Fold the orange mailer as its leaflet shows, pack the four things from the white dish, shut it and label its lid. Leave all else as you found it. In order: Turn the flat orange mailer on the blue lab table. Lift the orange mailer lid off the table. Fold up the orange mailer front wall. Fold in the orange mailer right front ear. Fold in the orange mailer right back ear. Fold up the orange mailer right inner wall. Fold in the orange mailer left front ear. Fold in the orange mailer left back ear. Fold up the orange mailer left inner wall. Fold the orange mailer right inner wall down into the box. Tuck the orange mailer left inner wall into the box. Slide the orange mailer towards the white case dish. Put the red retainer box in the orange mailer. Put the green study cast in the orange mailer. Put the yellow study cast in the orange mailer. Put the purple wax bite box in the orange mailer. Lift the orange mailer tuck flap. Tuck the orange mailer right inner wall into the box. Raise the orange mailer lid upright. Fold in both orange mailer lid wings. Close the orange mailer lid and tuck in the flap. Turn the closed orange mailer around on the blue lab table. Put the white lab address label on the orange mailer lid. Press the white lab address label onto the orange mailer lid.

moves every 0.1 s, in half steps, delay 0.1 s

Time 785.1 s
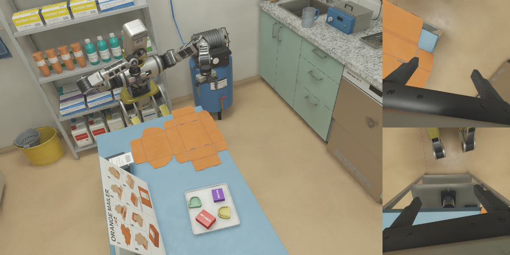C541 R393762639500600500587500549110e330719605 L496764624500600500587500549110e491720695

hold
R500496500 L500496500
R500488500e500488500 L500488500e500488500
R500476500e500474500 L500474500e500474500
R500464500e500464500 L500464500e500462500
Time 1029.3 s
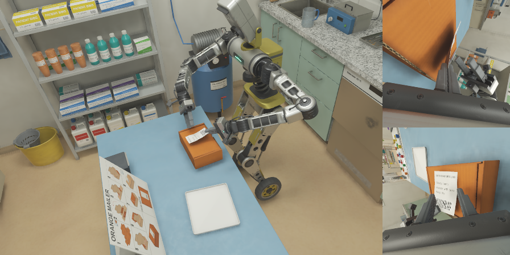C541 R472762542516562423462576553044e473739654 L490765539417543537461410518000e602717511

R502524470 L500506500
R501516488498500501500 L500504500
hold
L500500500
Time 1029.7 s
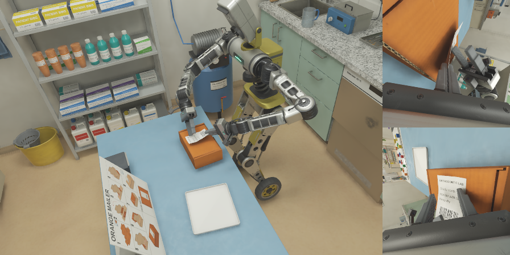C541 R473765536515561422461576552044e476740650 L490766539417543537461410517000e602717511

hold
hold
R500506500 L500500500501500502514
R500510500 L502500499
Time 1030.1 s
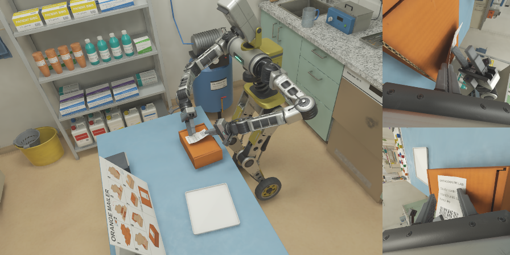C541 R473765536515561422461576552044e476740650 L490766539417543537461410518000e602717511

L509500495
L519498493
L528496488499500498500
L529494487498500496500e533506517
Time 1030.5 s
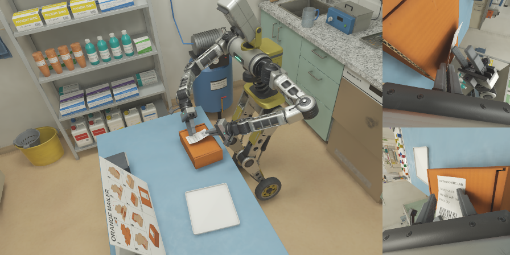C541 R473766536516561422461576552043e476740650 L491766538417542537462409517014e604717511

L527494486499500494500e532508515
L525492487498500492500
L516494492
L505500497498500496500
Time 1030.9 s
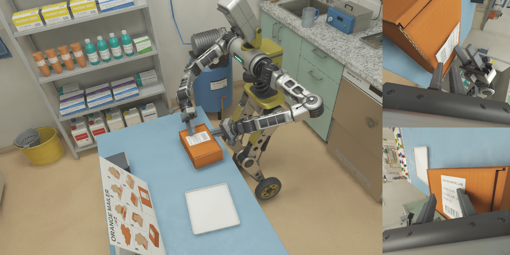C541 R473766536516561422461576552043e476740650 L498764535419546536458411519014e612718515

hold
hold
R498494505 L498496501488512490516
R502480513 L494494501478524480500
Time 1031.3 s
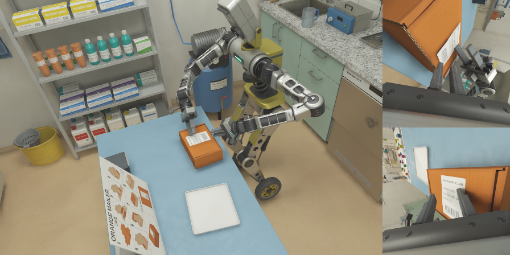C541 R473766536516561422461576552043e476740650 L498764535419547535457412519014e612717515

R515476533 L478494496469530471500
R527482558e472498559 L460494491462532465500
R534494575 L445496490460534464500
R535498578 L440498488459536463500
